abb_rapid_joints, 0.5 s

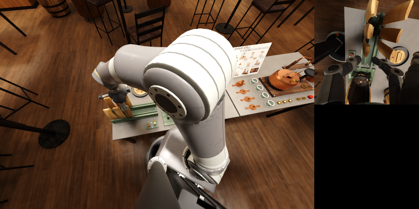R joints -78 25 2 105 -17 59 21, 158 513 292, 0 -1 -100, 72 69 0, 29, tips 0 -27 176, 30 125 157, 0 25 178, -30 125 157. Torso joints 831. Base. Camera -7 185 917, 37 20 -91, 47 -88 0
MoveAbsJ [-77.7,24.7,2.1,105.5,-17.2,58.7,21.1], vmax, fine, tool0;
g_MoveTo 28.8;
Set_thumb [0.0,-27.5,175.9];
Set_index [30.3,124.5,157.1];
Set_middle [0.0,24.6,178.3];
Set_ring [-30.3,124.7,156.9];
Set_torso [830.8];
Set_base [0.0,0.0,0.0];

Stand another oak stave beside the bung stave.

MoveAbsJ [-79.1,28.6,1.7,105.8,-15.2,53.1,28.6], vmax, fine, tool0;
g_MoveTo 14.9;
Set_thumb [0.0,-20.6,175.9];
Set_index [30.3,124.7,157.5];
Set_middle [0.0,15.8,178.4];
Set_ring [-30.3,124.7,157.0];
Set_base [-0.2,0.0,0.0];
